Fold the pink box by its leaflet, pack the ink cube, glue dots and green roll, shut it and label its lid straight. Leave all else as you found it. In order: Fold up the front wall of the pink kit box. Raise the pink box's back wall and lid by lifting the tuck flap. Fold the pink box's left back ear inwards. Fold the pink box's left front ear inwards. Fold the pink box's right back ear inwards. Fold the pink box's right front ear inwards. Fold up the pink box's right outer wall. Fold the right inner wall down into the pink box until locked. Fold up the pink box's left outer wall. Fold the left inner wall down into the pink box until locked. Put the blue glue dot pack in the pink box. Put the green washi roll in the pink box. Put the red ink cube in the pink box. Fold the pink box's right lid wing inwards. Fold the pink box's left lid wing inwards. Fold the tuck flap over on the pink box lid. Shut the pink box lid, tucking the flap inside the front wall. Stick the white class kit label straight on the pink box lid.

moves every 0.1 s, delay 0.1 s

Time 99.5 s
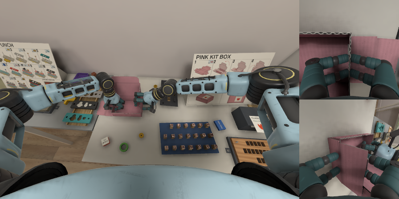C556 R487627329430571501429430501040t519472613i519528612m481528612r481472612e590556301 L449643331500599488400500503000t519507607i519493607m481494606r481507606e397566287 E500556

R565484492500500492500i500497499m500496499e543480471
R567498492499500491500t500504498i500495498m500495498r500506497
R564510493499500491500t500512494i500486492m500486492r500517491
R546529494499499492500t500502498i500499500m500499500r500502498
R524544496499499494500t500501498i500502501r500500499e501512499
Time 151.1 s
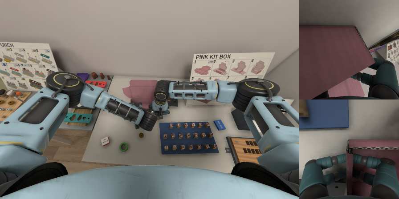C556 R516644324500600500400500500000t519492606i519509606m481508606r481492606e585567301 L472633330449557564414462465005t519511609i519489608m481493606r481503606e434565305 E500556

L496509500498499500500t500494496i500507495m500507497
hold
L496509500
L496509500499499500500
hold
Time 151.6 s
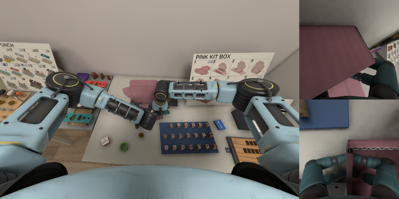C556 R516644325500600500400500500000t519492606i519509606m481508606r481492606e585567302 L472633330449558564414462465005t519511609i519489607m481493605r481504605e434565306 E500556

hold
R501506499t500502500i500496499m500496499r500503499 L496506500t500497498i500504498m500503499r500497499
R501504500t500501500i500501500m500501500r500501500 L496502500t500499500i500499500m500500501r500500501
R502502500t500498500i500502500m500502500r500498500 L496496500t500502500i500498500m500498500r500502500
R502499501t500496500i500504500m500504500r500496500 L496488499499500500500t500504500i500496500m500496501r500504501
R501497501t500488501i500510501m500510501r500488501 L497480499495501497500t500511500i500489501m500489502r500514501
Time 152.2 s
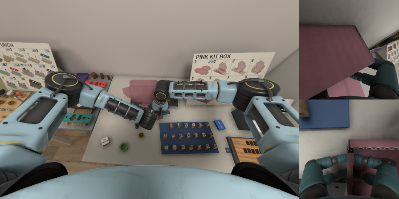C556 R516643324500600500400500500003t519492606i519511606m481510606r481491606e586567301 L472632330449558563414462465007t519511609i519488607m481492605r481505605e433565305 E500556

R501494501t500487502i500513502m500513502r500488502 L498475498489502493500t500510500i500487501m500486503r500515503e476478499
R501491500i500513502m500513502r500490502 L499478496481504487500i500489501m500486503r500513503e464475495
R501487500i500505502m500506502r500495502 L500483495474506483500i500497501m500493502
R502478500500501500500t500499501m500501501 L500489495470507480500m500499501r500504501
R503469499500500500500i500498501 L500492495468508479500
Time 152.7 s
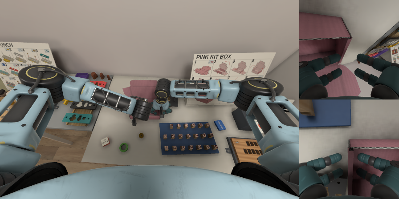C556 R517641324500600500400500500030t519478608i519524608m481524608r481479608e587566300 L472625328459575552409467476030t519522609i519476608m481476608r481520608e423557303 E500556

R508462495500496500500t500500501 L500493495468508479500i500501500
R512460489500491500500i500499500 L499493494469509479500
R517462484500485500500 L497493493472511481500
R520466481500481500500e524479490 L494492491476513484500
R522469479500478500500e524480488 L488489487483516490500
